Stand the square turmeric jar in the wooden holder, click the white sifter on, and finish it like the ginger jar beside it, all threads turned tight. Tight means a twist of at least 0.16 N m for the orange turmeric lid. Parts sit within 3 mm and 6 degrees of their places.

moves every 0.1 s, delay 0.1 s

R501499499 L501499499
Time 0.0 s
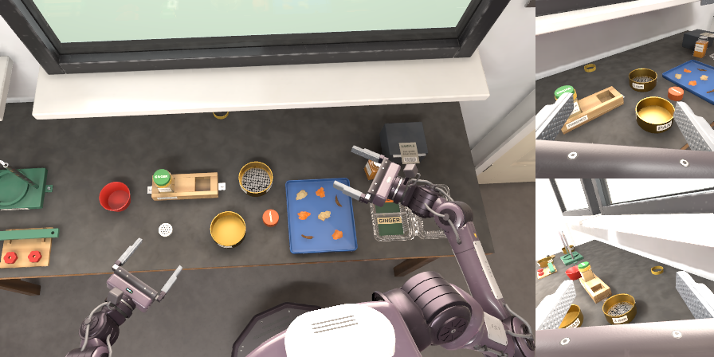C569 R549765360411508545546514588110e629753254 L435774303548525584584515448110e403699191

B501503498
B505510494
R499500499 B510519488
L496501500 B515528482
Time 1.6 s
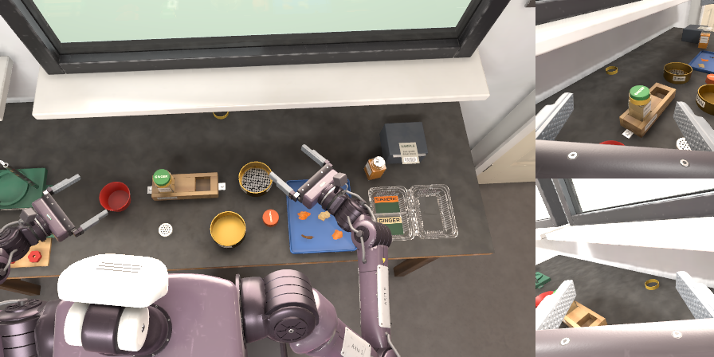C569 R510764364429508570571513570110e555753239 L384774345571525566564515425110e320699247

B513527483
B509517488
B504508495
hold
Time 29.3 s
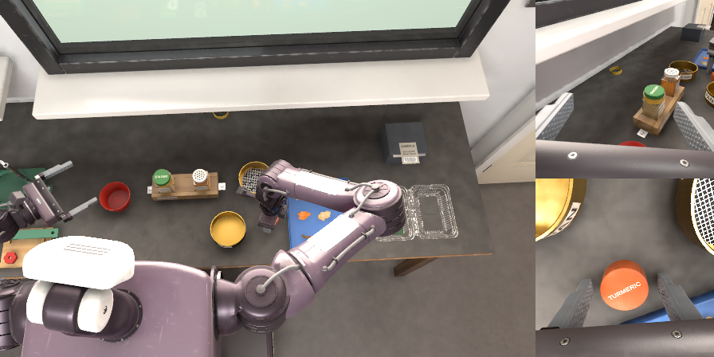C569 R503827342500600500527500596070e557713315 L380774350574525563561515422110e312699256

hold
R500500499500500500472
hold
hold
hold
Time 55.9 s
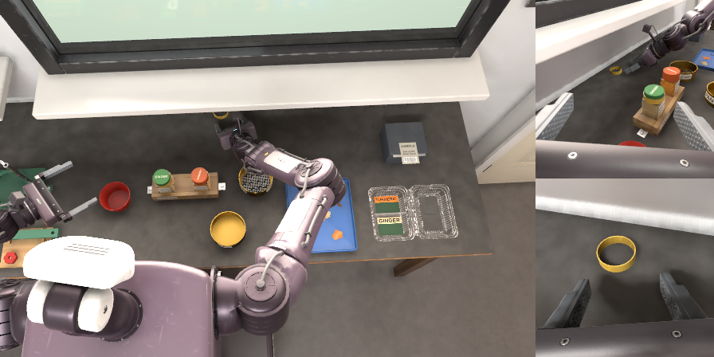C569 R468822422468558575592499539075e529728333 L380774350574525563561515422110e312699255

hold
R494502508
R488505517
R486506521
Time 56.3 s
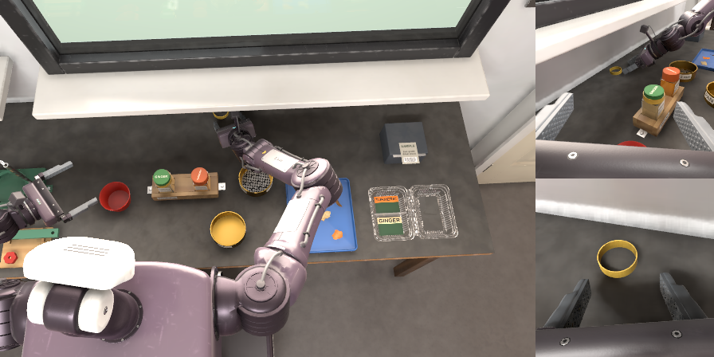C569 R465824426468558575592500540075e525730334 L380774350573525563561515422110e312699255

R488505522
R491504517
R494502512
R498500506
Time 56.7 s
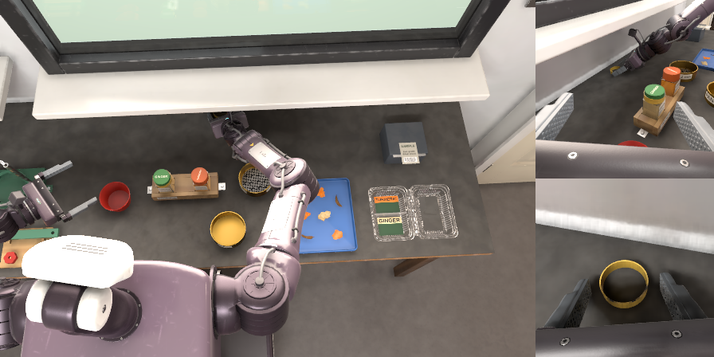C569 R460826435468558575592500539075e514734335 L380774350574525563561515422110e312699255

hold
hold
R501499499500500500468
hold
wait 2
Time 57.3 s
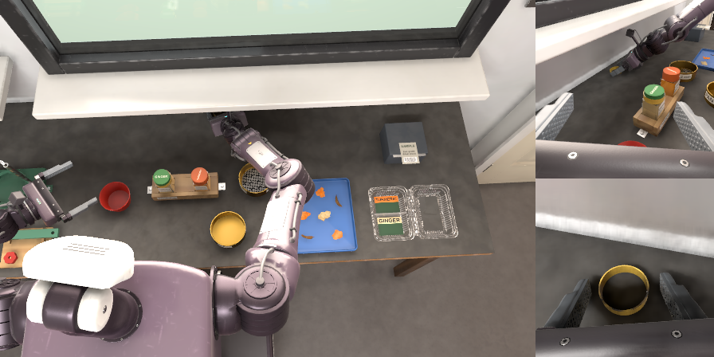C569 R460826435468558575592500539075e513735335 L380774350574525563561515422110e312699255

hold
hold
hold
hold
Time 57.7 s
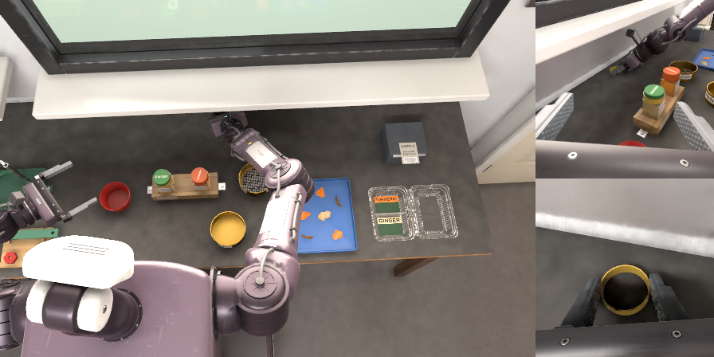C569 R460826435468558575592500539053e513735335 L380774350574525563561515422110e312699255

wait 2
R501494494
R500490487
R501492476500499500500
R501496467500498500500
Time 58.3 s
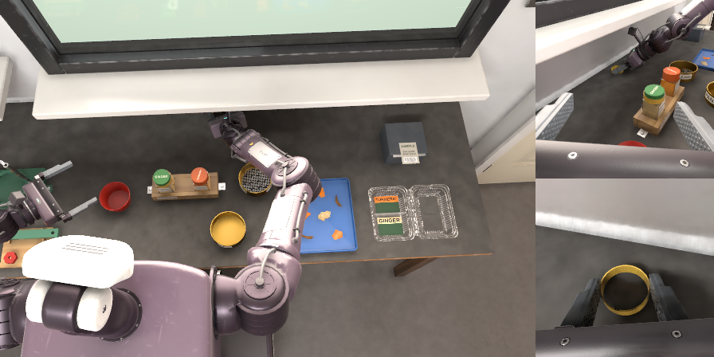C569 R460823430468559574592500540053e520731335 L380774350574525563561515422110e312699255

R499497461500493500500
R497495459500487500500
R497490456500480501500e530487490
R497484453500474501500e535487485
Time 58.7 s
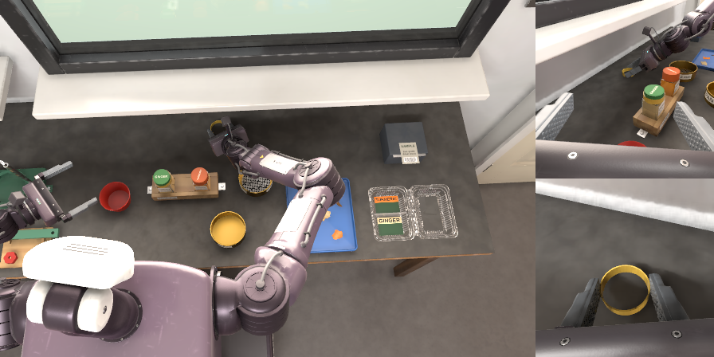C569 R459821411455559567583500556053e533726331 L380774350574525563561515422110e312699255

R497470455500471500500e537478483
R497458457500469500500e534473483
R498453462500470500500e528472484
R498455467499473500500
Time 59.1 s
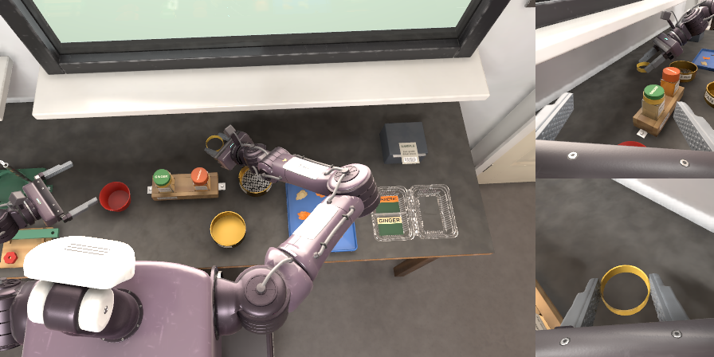C569 R458805393431559542551499586053e549715324 L380773350574525563561515422110e312699255

R497464473499479500500
R497476480499485500500
R498488489499492500500
R500496496500497500500
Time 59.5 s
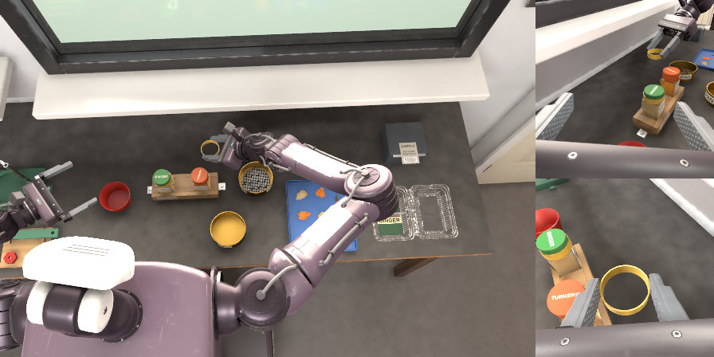C569 R457794384423559524530500596053e552707321 L380774350574525563561515422110e312699255

hold
hold
R496499490501500500500
R492500480502500500500
